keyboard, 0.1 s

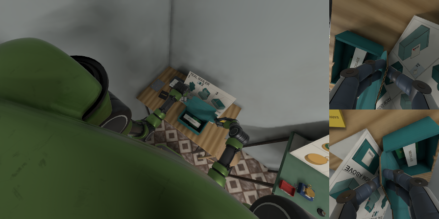R 402 797 276, -32 79 52, -86 -1 -52, 0, tips 0 -8 145, 12 5 145, -12 9 147. L 172 795 461, 21 97 -7, 31 0 95, 0, tips 0 7 145, 12 -5 146, -12 -10 147. Base. Camera 974, 0 91 42, 100 0 0

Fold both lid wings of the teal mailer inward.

R> a5 s3 e5 L> a1 s4 q5
